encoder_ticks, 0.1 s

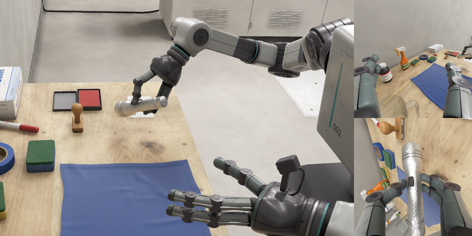R joints -13 55 28 121 -105 67 -4, 493 -365 110, 62 31 -72, -71 -15 -69, 22, tips 0 -19 145, 12 20 146, -12 20 146. L joints -2 51 17 137 -100 37 -112, 478 183 301, 77 -64 -7, -64 -75 -17, 126, tips 0 75 145, 12 -74 147, -12 -74 147. Torso joints 267. Camera 648 678 731, -20 -82 -53, -98 19 8
1897,2677,2372,3429,848,2814,1998,22,0,-19,145,12,20,146,-12,20,146,2023,2624,2245,3611,908,2465,772,126,0,75,145,12,-74,147,-12,-74,147,267

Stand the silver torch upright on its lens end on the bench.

1909,2617,2352,3388,888,2759,1976,7,0,7,131,12,-2,137,-12,-2,137,2023,2623,2245,3612,908,2465,771,126,0,75,145,12,-74,147,-12,-74,147,267
